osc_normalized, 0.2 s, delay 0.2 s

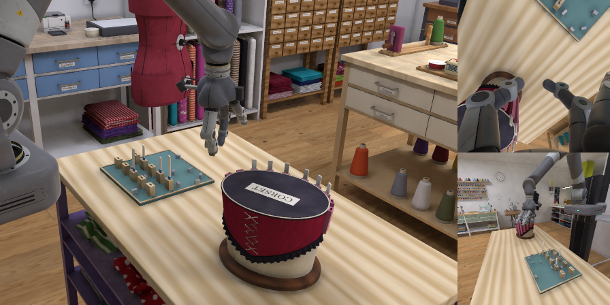R 599 -18 994, 3 0 -100, 88 47 3, 33, tips 0 -29 176, 30 123 159, 0 27 178, -30 125 157. Base. Camera -201 -898 1520, 63 65 -42, 73 -68 4

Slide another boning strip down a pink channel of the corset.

[-0.023, 0.261, -0.086, 0.010, -0.009, -0.214, 0.57, 0.000, 0.000, 0.000, 0.000, 0.000, 0.000, 0.000, 0.000, 0.000, 0.000, 0.000, 0.000, 0.000, 0.000, 0.000]
